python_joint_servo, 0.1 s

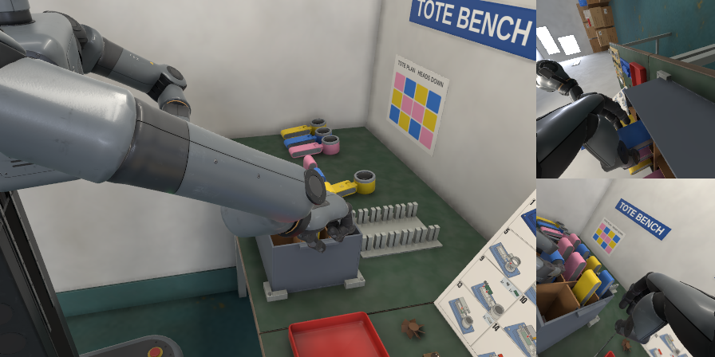R joints 17 116 -44 119 -119 -2 -139, 489 -329 964, 33 11 -94, 89 29 35, 18, tips 17 29 123, 25 64 124, 6 64 124, -13 41 66. L joints 53 32 -91 115 -23 -50 13, 452 -154 941, 90 -12 -42, 14 99 2, 45, tips 17 -16 124, 26 -77 125, 6 -77 124, -13 -40 66. Torso joints 673. Base. Camera 205 -813 1403, 29 81 -50, 94 -34 -1
right.servo_j([0.294, 2.019, -0.769, 2.085, -2.073, -0.030, -2.435])
right.gripper.move(0.018)
right.move_thumb(0.017, 0.029, 0.123)
right.move_index(0.025, 0.064, 0.124)
right.move_middle(0.006, 0.064, 0.124)
right.move_ring(-0.013, 0.041, 0.066)
left.servo_j([0.920, 0.559, -1.592, 2.012, -0.399, -0.877, 0.218])
left.gripper.move(0.045)
left.move_thumb(0.017, -0.016, 0.124)
left.move_index(0.026, -0.077, 0.125)
left.move_middle(0.006, -0.077, 0.124)
left.move_ring(-0.013, -0.040, 0.066)
torso.move(0.673)
base.move(0.000, 0.000, 0.000)

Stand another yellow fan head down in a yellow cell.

right.servo_j([0.294, 2.020, -0.771, 2.085, -2.072, -0.030, -2.436])
left.servo_j([0.941, 0.570, -1.582, 2.063, -0.359, -0.912, 0.194])
left.move_index(0.026, -0.078, 0.125)
